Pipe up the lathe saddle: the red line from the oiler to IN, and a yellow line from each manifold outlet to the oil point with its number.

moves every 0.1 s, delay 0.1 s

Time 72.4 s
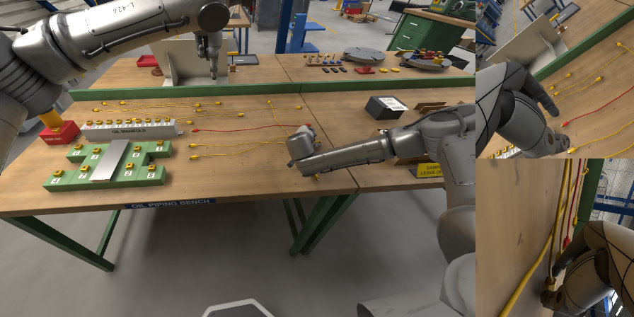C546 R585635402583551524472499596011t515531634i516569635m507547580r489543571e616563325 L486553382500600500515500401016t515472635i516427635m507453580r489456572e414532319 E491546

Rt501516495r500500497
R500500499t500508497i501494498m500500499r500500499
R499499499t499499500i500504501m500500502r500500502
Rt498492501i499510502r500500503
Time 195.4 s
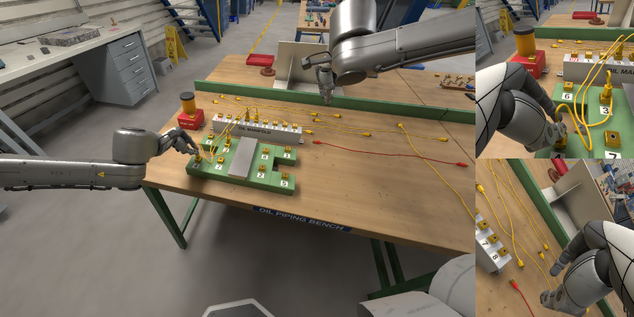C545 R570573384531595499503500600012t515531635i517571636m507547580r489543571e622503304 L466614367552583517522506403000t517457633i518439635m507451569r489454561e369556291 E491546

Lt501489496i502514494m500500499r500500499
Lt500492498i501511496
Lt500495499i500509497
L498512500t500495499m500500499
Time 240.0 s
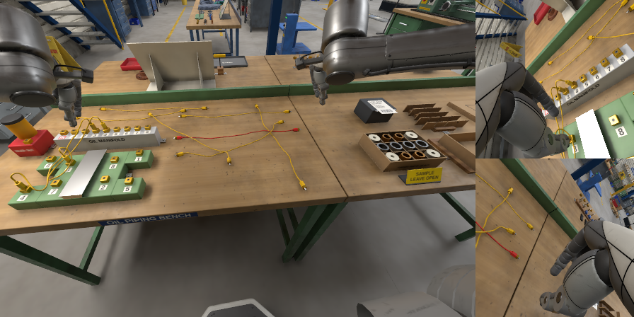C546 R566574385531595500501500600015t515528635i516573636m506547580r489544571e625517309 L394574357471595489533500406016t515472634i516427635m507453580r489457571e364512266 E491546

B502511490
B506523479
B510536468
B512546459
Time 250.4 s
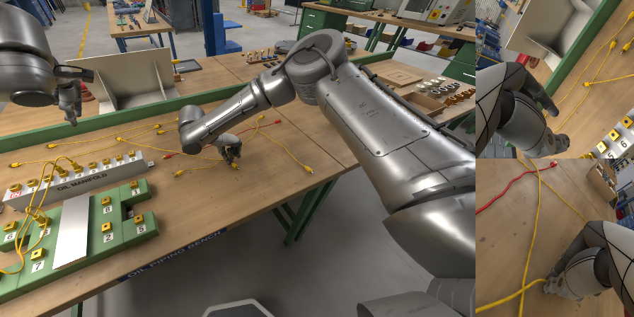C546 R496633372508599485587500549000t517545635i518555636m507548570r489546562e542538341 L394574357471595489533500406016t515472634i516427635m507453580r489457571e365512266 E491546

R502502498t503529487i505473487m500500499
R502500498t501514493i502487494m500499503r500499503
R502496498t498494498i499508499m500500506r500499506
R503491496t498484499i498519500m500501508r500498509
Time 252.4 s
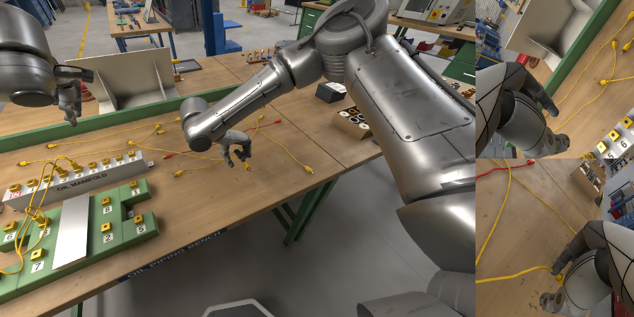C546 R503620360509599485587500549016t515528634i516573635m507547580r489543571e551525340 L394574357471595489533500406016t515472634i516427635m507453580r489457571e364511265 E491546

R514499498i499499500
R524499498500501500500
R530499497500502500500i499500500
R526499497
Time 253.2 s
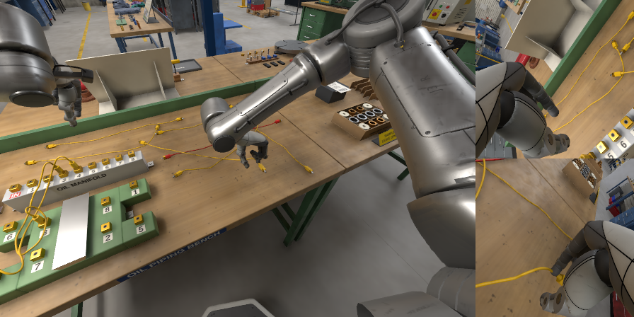C546 R516620359508599485588500548016t515528634i516573635m507547580r489543571e562523340 L394574357471595489533500406016t515472634i516427635m507453580r489457571e364512265 E491546

hold
R502499499
R505499499
R509499498
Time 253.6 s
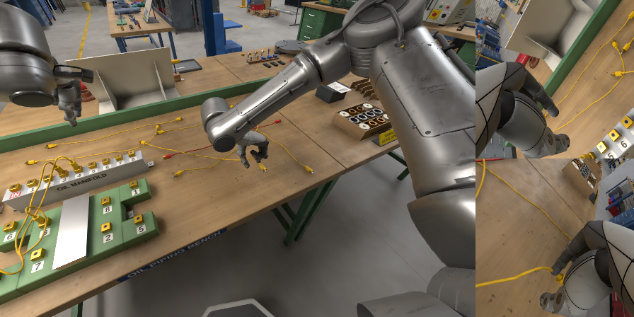C546 R516620359508599485588500547016t515528634i516573635m507547580r489543571e562523340 L394574357471595489533500406016t515472634i516427635m507453580r489457571e364512265 E491546

R516499497
R523499497
R525500497
R524500497500501500500
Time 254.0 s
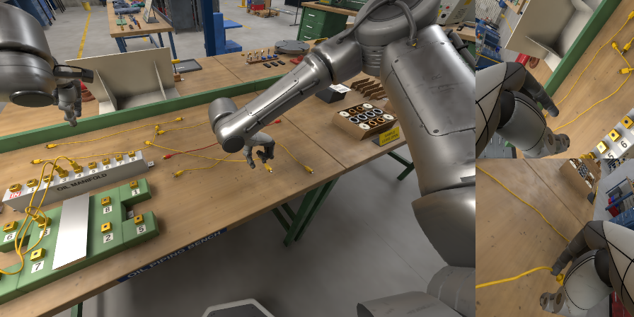C546 R522620358508599485588500548016t515528634i516573635m507547580r489543571e568522339 L394574357471595489533499406016t515472634i516427635m507453580r489457571e364512265 E491546

R518499498
R512499498
R506499498
hold
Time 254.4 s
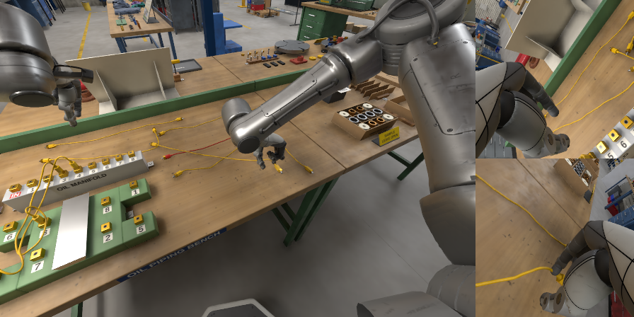C546 R530620358508599485588500547016t515528634i516573635m507547580r489543571e575521338 L394574357471595489533500406016t515472634i516427635m507453580r489457571e364512265 E491546

hold
hold
hold
hold
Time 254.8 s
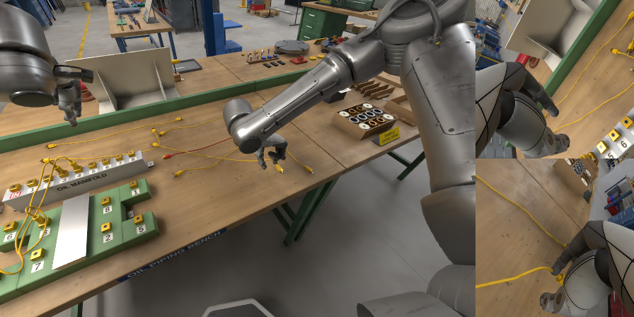C546 R530620358508599485588500547016t515528634i516573635m507547580r489543571e575521338 L394574357471595489533500406016t515472634i516427635m507453580r489457571e364512265 E491546

R506502505t500502500i500498500
R511505512500501500500t500506499i501493499r500500499
R518509521500502501500t500501500i500499500r501500500
R523513526500503501500t500503499i500497499
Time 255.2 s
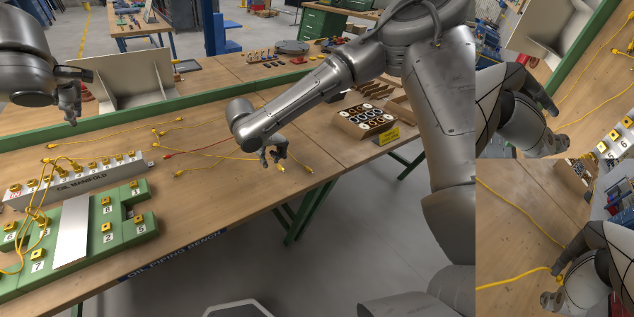C546 R532621361508599485589500546012t515530634i517571635m507547580r489543571e577522338 L394574357471595489533500406016t515472634i516427635m507453580r489457571e364512266 E491546

R520515522500502500500t500499501i499502501r500500501
R513515513500501500500
R506516505i500503501e495512504
R502517501i500501500
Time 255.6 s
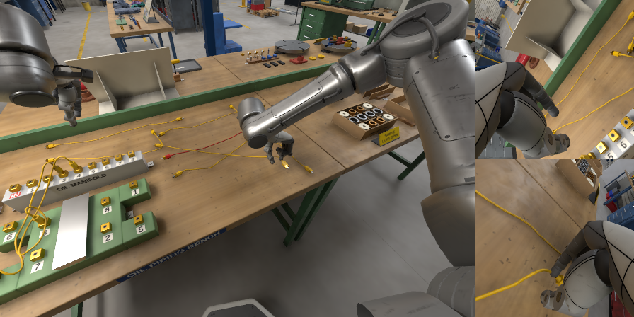C546 R539628369507598484590501544012t515531634i516570636m507547580r489543571e581527338 L394574357471595489533500406016t515472634i516427635m507453580r489457571e364512265 E491546

R501514499
R501509499
R501504499
hold
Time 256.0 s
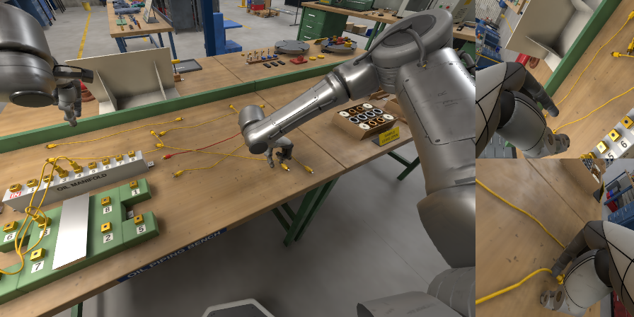C546 R540633370507598484590500543012t515530635i516571635m507547580r489543572e580531340 L394574357471595489533500406016t515472634i516427635m507453580r489457571e364512265 E491546

hold
R501502498t500499500i500502500
R501499498t500497500i500504500
R502494496t500497499
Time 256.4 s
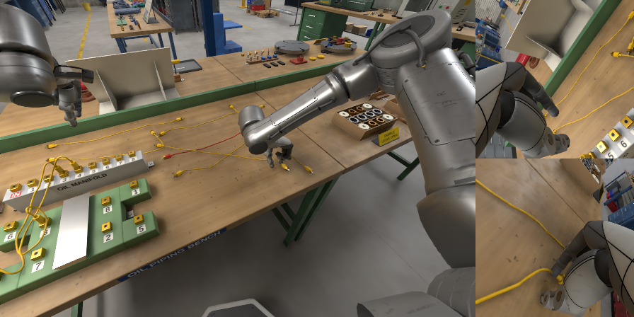C546 R540633371507599485590500544012t515530635i516571635m507547580r489543572e580531340 L394574357471595489533500406016t515472634i516427635m507453580r489457571e364512266 E491546

R504488493i500504500
R507481486t500499500i499503500
R510477481i499502500
R511479478
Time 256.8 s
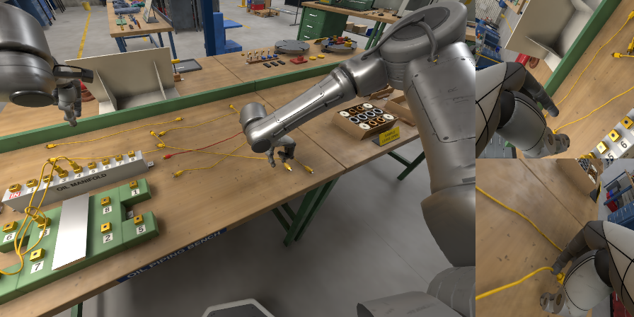C546 R541629367507599484590500544017t515528634i516575635m507547580r489543572e583527338 L394574357471595489533499406016t515472634i516427635m507453580r489457571e364511265 E491546

R510483479t500501500i499500500
R508489484
R506492489i500499500e503491496
Re499495499
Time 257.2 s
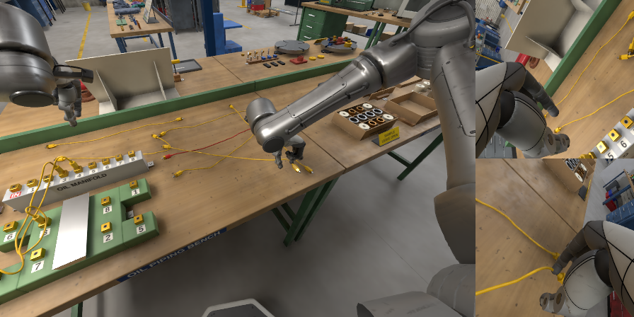C546 R545621359507599485590501544017t515528634i516575635m507547580r489543572e589521335 L394574357471595489533500406016t515472634i516427635m507453580r489457571e364512266 E491546

R501498497i500499500
hold
Ri500499500
hold
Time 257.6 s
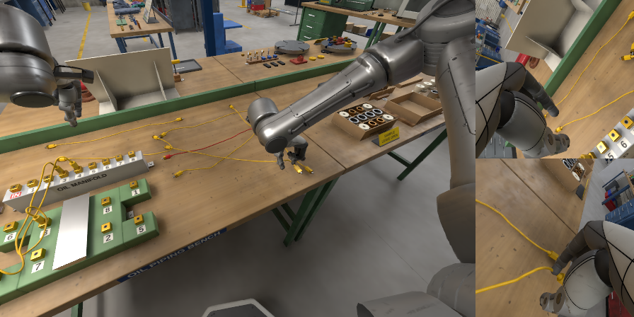C546 R546621358507598484590500544016t515528634i516574635m507547580r489543572e589520334 L394574357471595489533500406016t515472634i516427635m507453580r489457571e364512266 E491546

hold
Ri500499500
R502499499
R505499499
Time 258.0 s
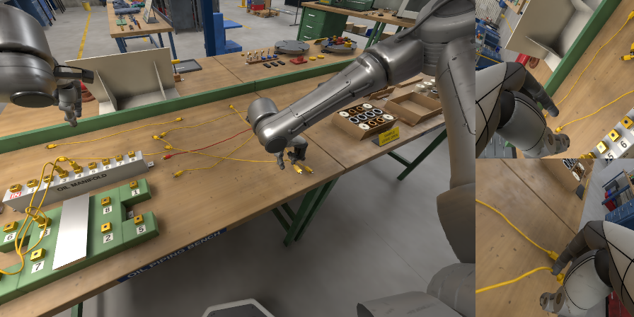C546 R546621358507598484590500544016t515528634i516573635m507547580r489543572e589520334 L394574357471595489533500406016t515472634i516427635m507453580r489457571e364512266 E491546

R510500499500501500500
R519500499
R527499499500501500500
R531499498500501500500
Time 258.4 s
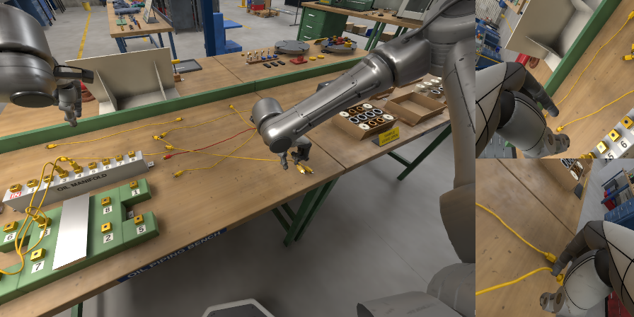C546 R550621358507598484590500543015t515528634i516573635m507547580r489543572e593520333 L394574357471595489533499406016t515472634i516427635m507453580r489457571e364512265 E491546

R530500498500501500500
R522500498500501500500
R513499499i500501500
R506499499
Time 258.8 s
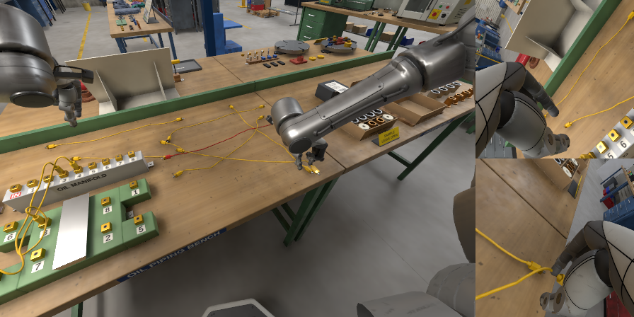C546 R561621357506598484591501541015t515528634i516573635m507547580r489543572e602520328 L394574357471595489533500406016t515472634i516427635m507453580r489457571e364512266 E491546

hold
Ri499501501
hold
hold
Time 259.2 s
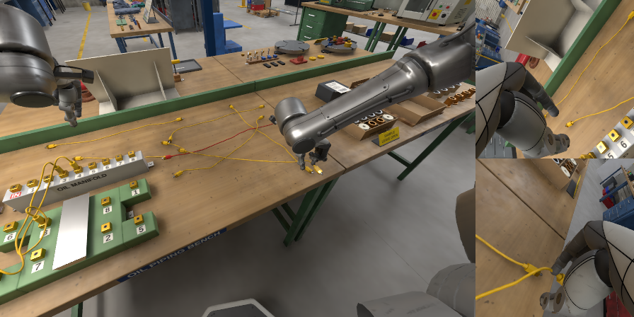C546 R563621357507598484591501541016t515528634i516574636m507547580r489543572e604520327 L394574357471595489533500406016t515472634i516427635m507453580r489457571e364512266 E491546

hold
Ri500499499
hold
hold
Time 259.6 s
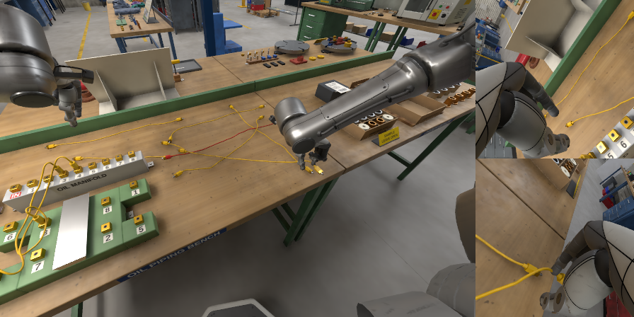C546 R563621357507598484591501541016t515528634i516574636m507547580r489543572e604520327 L394574357471595489533500406016t515472634i516427635m507453580r489457571e364512266 E491546

hold
R503503508500496500500t500501500i500499500
R506508517501492500500t500503500i500498500
R508513522501489500500t501511497i502489497m500500498r500501498e499509503
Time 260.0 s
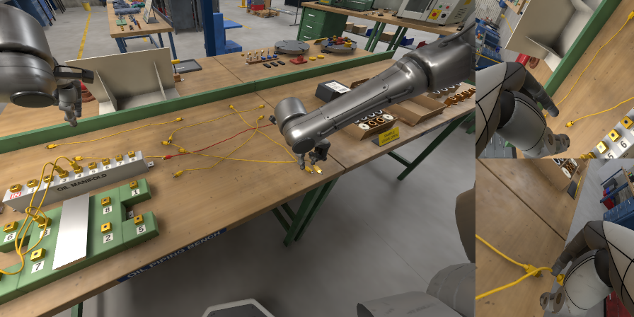C546 R563621359507598484590501544015t515528634i516572635m507547580r489543572e604521328 L394574357471595489533500406016t515472634i516427635m507453580r489457571e364512266 E491546

R508516522501488500500t502521494i503480494m500500496r500500497
R505518515501492499500t502524492i503477492r500500497
R502520505t501515495i502486495m500500497r500500497
R501518500500499500500t497485504i497516505m500500502r500500503
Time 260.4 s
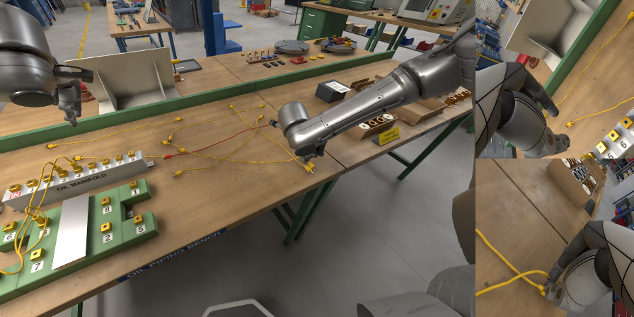C546 R566628368510598486583500556000t518544630i518556631m507547576r489543569e604525329 L394574357471595489533500406016t515472634i516427635m507453580r489457571e364512265 E491546

R500512499t497482505i497519505
R501507498t497482504i497521504r500500503
Rt499495501i498513502m500500502
hold
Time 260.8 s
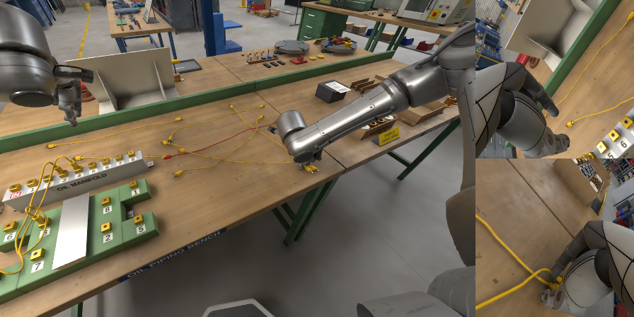C546 R566633368510598486582499557012t515531634i516571636m507547578r489543571e603528331 L394574357471595489533500406016t515472634i516427635m507453580r489457571e364512266 E491546

Ri499507501
Rt500499500i500506501
Ri500505501
R502502500i500504500
Rt500502500i500499500
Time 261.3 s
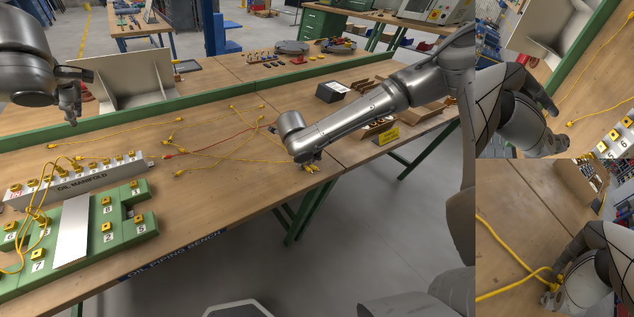C546 R566633368511598486582499557015t515529635i516574636m507547580r489543571e603528331 L394574357471595489533500406016t515472634i516427635m507453580r489457571e364512266 E491546

Rt501506500i501493500
R501501499
Rt501507499i501491499
R500502498t501505500i501490499
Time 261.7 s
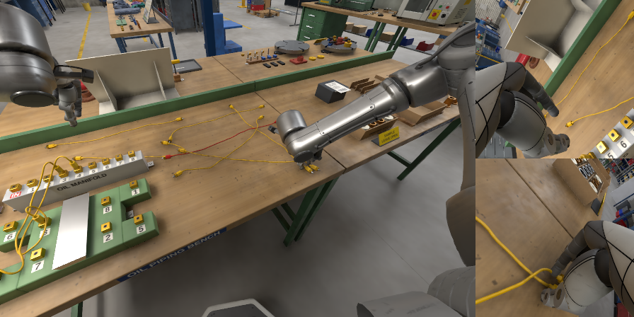C546 R566633369511598486582499557009t516534635i516571637m507547580r489543571e603528331 L394574357471595489533500406016t515472634i516427635m507453580r489457571e364512266 E491546

R500502498500500501500t501504500i502490499
Rt500504500i501491499
Rt501504500i502490499
Rt501504500i501491499
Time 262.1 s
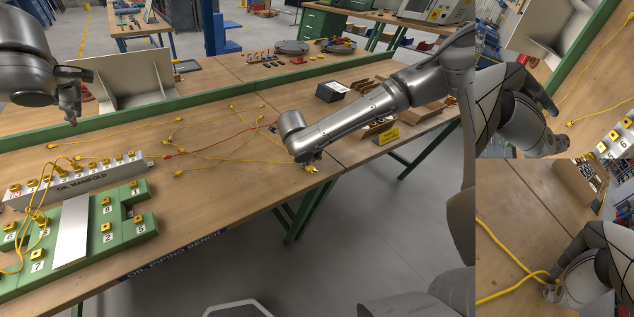C546 R566633369510599486582499557001t517539634i517565637m507547580r489543571e603528330 L394574357471595489533500406016t515472634i516427635m507453580r489457571e364512266 E491546

Rt501504500i502490499
Rt501505500i502490498
Rt500499500i502490497
Rt501509497i502487496m500500499r500500499
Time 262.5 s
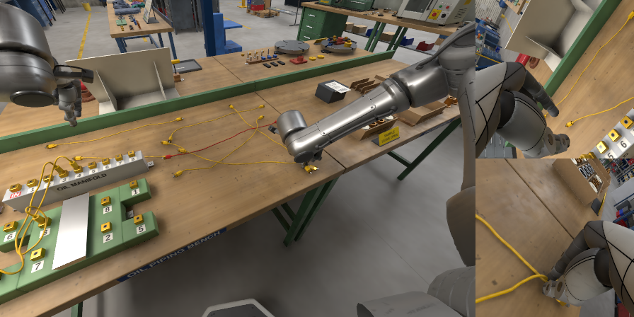C546 R566633369510599486582499557000t517543635i518559637m507547580r489543571e603528330 L394574357471595489533500406016t515472634i516427635m507453580r489457571e364512266 E491546

Rt501508497m500500498r500500498
Rt501509497m500500497r500500497
Rt501509497
hold
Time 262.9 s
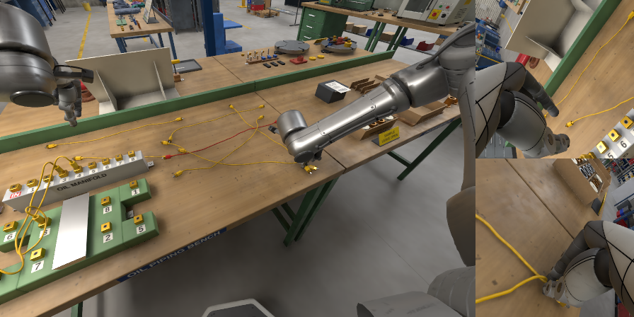C546 R566633369510599486582500557000t517542635i518558636m507547577r489543569e603528330 L394574357471595489533500406016t515472634i516427635m507453580r489457571e364512266 E491546

hold
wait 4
R500499498t501509497r500501499
R500496498t501509497
R499488499t501509497
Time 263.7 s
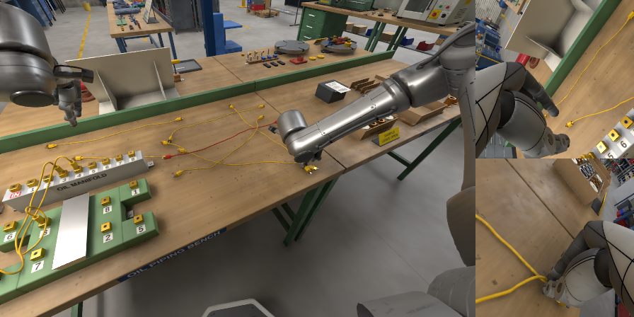C546 R566633368510599486582500557000t517542635i518558636m507547577r489544568e604528330 L394574357471595489533500406016t515472634i516427635m507453580r489457571e364512266 E491546

R497479500t501509497
R491471501501498500500t501509497m500500499e496482497
R484467502501496501500t501509497r500500499e491480498
R476466505501495501500t501509497m500500498
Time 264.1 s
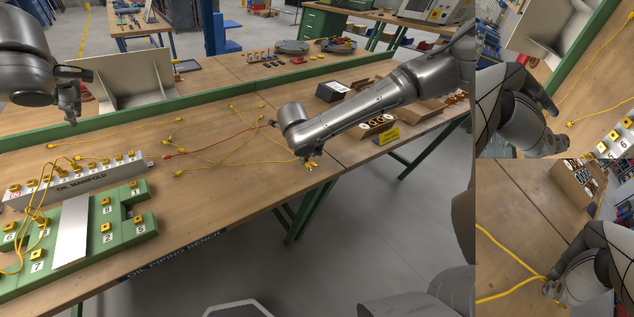C546 R564625369510599487582500558000t517542635i518557636m507547576r489544567e604523328 L394574357471595489533500406016t515472634i516427635m507453580r489457571e364512265 E491546

R470467507501494501500t501509498
R466466508502493501500t501509498
R463464509502492502500t501509497
R461464509502492502500t501509497e478482502
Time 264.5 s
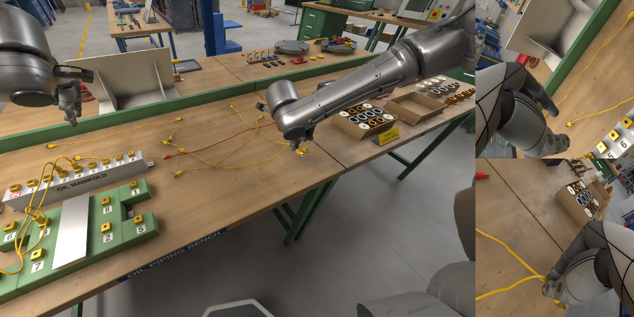C546 R552611372509599490576500565000t517542635i518557636m507547574r489544566e598515328 L394574357471595489533499406016t515472634i516427635m507453580r489457571e364512266 E491546

R462464508502492502500t501509497e477483502
R462464509502491502500t501509497e478484501
R462464509502491502500t501509497e478485501
R462464509502492502500t501509497e477486500
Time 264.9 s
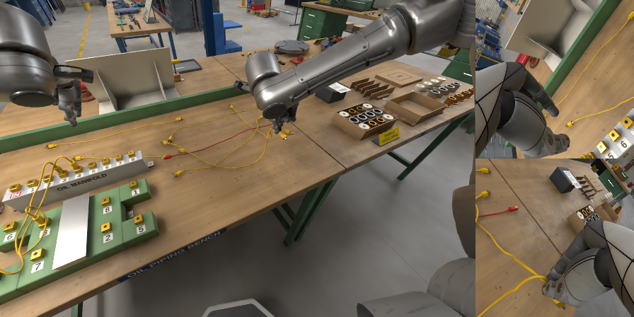C546 R535595376508600494567500574000t517542635i518557636m507547574r489544566e589507329 L394574357471595489533500406016t515472634i516427635m507453580r489457571e364512266 E491546

R462464509503492502500t501509497e477487500
R462464509503492503500t501509497
R462463509502492503500t501509497
R463464508502492502500t501509498
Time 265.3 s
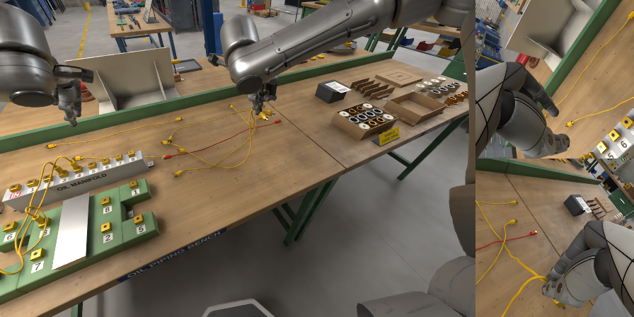C546 R518580381505600498558499582000t517541635i518557636m507547574r489544566e580501328 L394574357471595489533500406016t515472634i516427635m507453580r489457571e364512265 E491546

R463464509503492502500
R463464509503492502500t501509497m500500501e475491498
R463464509503491502500t501509497e474491498
R464465508503492503500t501509497r500500501e475494498
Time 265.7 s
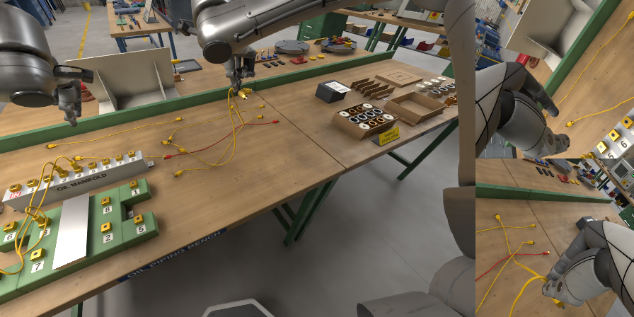C546 R501564385503600501548498588000t517542635i518557636m507547575r489544566e569496327 L394574357471595489533500406016t515472634i516427635m507453580r489457571e364512265 E491546

R466467508503493503500t501509497e475496498
R466466508502492502500t501509497m500500501e473497498
R465465508502492502500t501509497e471497498
R467467508503492502500t501509497e472498498
